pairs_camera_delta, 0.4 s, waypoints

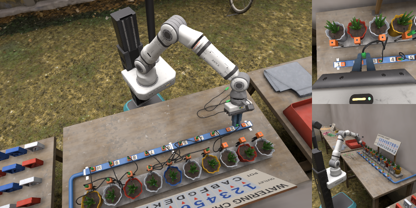R 397 96 831, 16 85 50, -97 24 -10, 11. Base. Camera 969, -5 -52 -85

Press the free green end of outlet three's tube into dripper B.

position x=+38 y=+50 z=-15 rotation rx=-15.5 ry=+3.2 rz=-2.4 grip=-11 | base forward=+1 left=+0 turn_left=+0.0
